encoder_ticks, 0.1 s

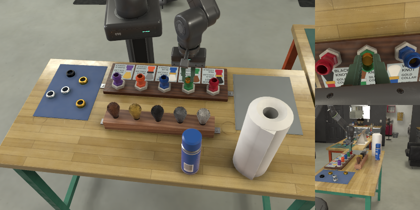R joints -30 48 88 0 44 42, 525 198 874, 0 0 -100, -20 -98 0, 18. Torso joints 482. Camera 1212 88 1566, -64 -1 -77, 6 100 -6
1701,2588,3050,2048,2553,2528,18,482

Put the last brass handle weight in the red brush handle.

1644,2607,3006,2051,2577,2582,13,482
